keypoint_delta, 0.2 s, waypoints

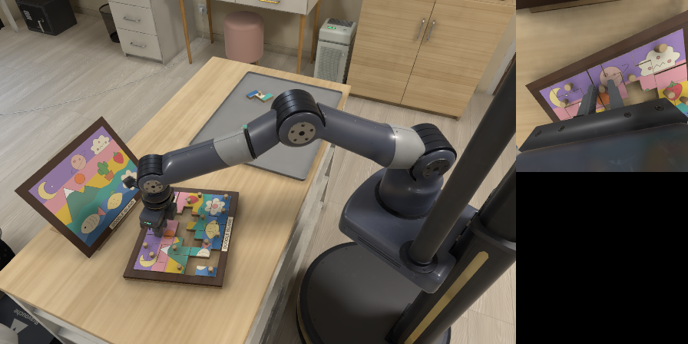R -264 806 560, -13 99 3, 21 0 98, 23. Base. Camera 1645, 0 72 69, 100 0 0

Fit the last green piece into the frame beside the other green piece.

R500496500500500500500500500 B500500500
